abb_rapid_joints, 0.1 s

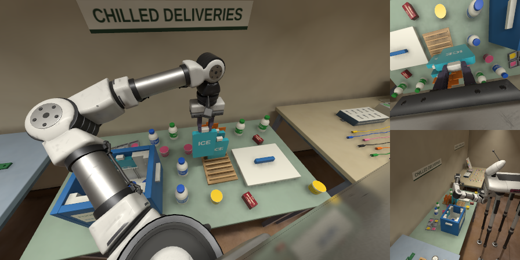R joints -30 109 71 116 64 98 101, 574 -211 310, 0 1 -100, 21 98 1, 30. Torso joints 604. Base. Camera 246 -32 659, 66 -28 -70, -39 -92 0
MoveAbsJ [-30.4,109.0,71.2,116.4,64.4,98.1,101.5], vmax, fine, tool0;
g_MoveTo 29.6;
Set_torso [603.7];
Set_base [0.0,0.0,0.0];

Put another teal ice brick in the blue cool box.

MoveAbsJ [-38.9,110.6,65.5,115.6,60.4,102.2,108.6], vmax, fine, tool0;
g_MoveTo 20.7;
Set_base [-0.2,-0.1,0.0];
